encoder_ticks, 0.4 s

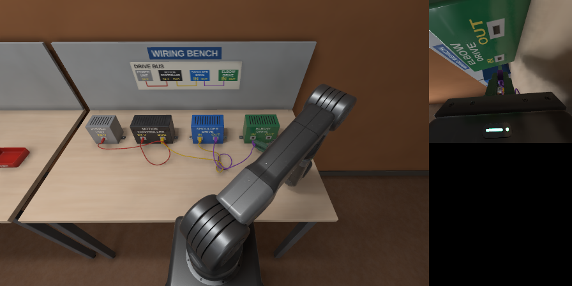R joints 48 80 90 -95 -82 108, 551 -206 57, 69 71 -16, -20 -2 -98, 12. Torso joints 537. Base. Head 0 48. Camera -89 -3 777, 67 0 -74, 0 -100 0
2593,2953,3071,965,1118,3279,12,537,0,0,2048,2048,2594

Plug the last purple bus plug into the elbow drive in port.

2587,2960,3047,963,1116,3297,0,537,0,0,2048,2048,2593
